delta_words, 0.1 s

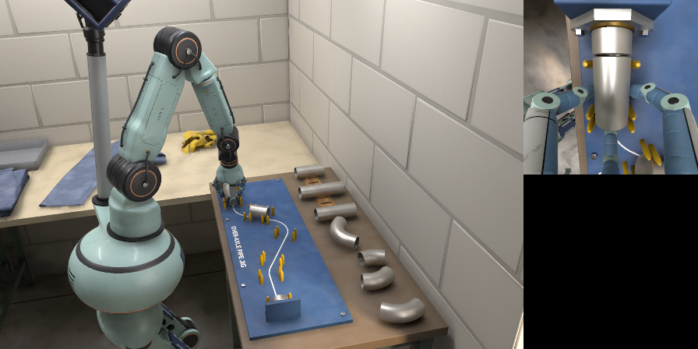R -144 834 1452, -4 98 22, 95 11 -31, 41, tips 0 -32 147, 29 19 147, -16 9 143. Base. Camera 861, -2 46 89, 100 4 0

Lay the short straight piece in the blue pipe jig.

R right 0 open 15t500492500i508503500m487508503
